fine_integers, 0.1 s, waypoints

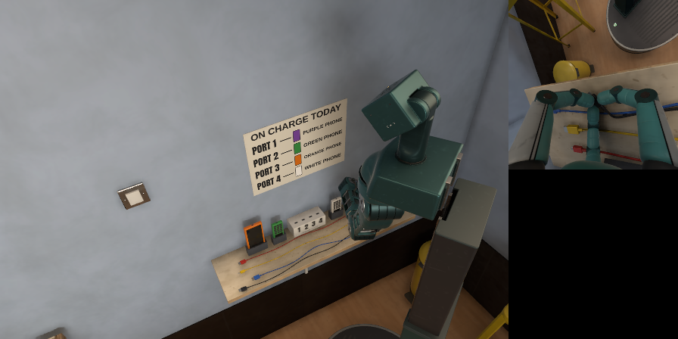R 172 -382 3, -36 -9 -93, 90 22 -37, 10, tips 0 -8 136, 14 8 137, -14 8 136. Base. Camera -116 713 1285, 51 -57 -65, -81 -58 -12
17244,-38186,326,-17703,-22650,4390,966,0,-772,13588,1356,783,13651,-1386,800,13645,0,0,0

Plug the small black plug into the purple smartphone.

17208,-38284,170,-17691,-22652,4379,621,0,-203,13685,1234,744,13638,-1445,777,13678,1,0,0
